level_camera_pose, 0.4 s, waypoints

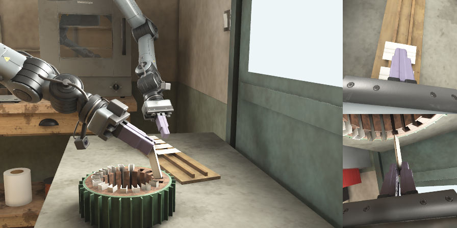R -48 204 748, 85 50 -15, 18 0 98, 9. L -17 276 1172, 30 71 -64, -91 1 -41, 0. Base. Camera 353, 0 18 98, 100 -1 0
R488551437585550485518500598009 L496569543530571436409501459000 B500500500

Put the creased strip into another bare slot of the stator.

R488553437586548485518500598007
